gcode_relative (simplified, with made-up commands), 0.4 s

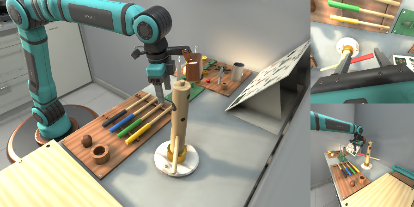R 778 252 191, 11 10 -99, -49 87 3, 69. Camera 1182 -145 580, -60 52 -61, 67 74 -2

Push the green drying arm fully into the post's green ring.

G91 G1 X-29.8 Y-27.4 Z-10.9 A3.0 B-5.2 C14.7 S23.4
